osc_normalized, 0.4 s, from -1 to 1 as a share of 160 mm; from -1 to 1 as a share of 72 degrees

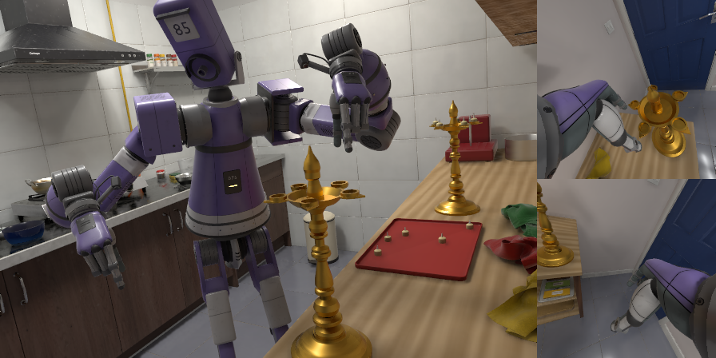R 381 -331 193, 0 26 -97, 100 0 0, 52, tips 15 1 125, 15 93 126, 6 43 74, -10 40 66. L 528 121 404, -2 -14 -99, -97 23 -1, 48, tips 15 -3 125, 15 -88 128, 6 -44 73, -10 -40 65. Base. Camera 1231 -257 505, -94 29 -19, 32 94 -12

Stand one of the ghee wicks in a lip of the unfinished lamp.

[0.000, 0.000, 0.000, 0.000, 0.000, 0.000, -0.09, 0.000, 0.000, 0.000, 0.000, 0.000, 0.000, 0.000, 0.000, 0.000, 0.000, 0.000, 0.000, -0.234, 0.601, -0.289, -0.140, 0.024, 0.042, 0.27, 0.000, -0.037, -0.003, -0.002, 0.016, 0.006, 0.002, 0.000, -0.001, 0.000, -0.001, -0.004, 0.000, 0.000, 0.000]
